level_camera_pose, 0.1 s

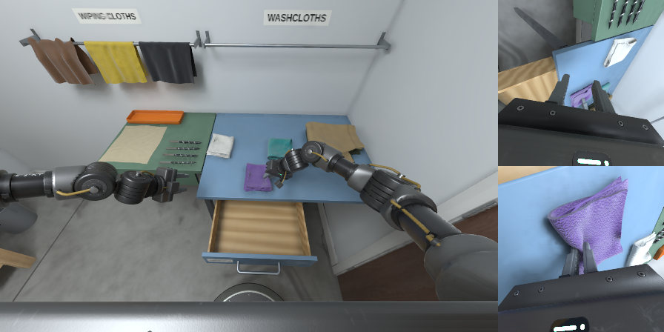R 86 682 503, -44 85 28, -88 -47 3, 9. L -250 576 394, 35 74 58, 18 -66 73, 43. Base. Head 0 50. Camera 1504, 0 77 64, 100 0 0
R522671376456585528412453503009 L438644349535574558518434573043 B500500500 E500500

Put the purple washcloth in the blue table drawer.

R521667375456585527412453503004 L438644349535574558518434573044 E501500
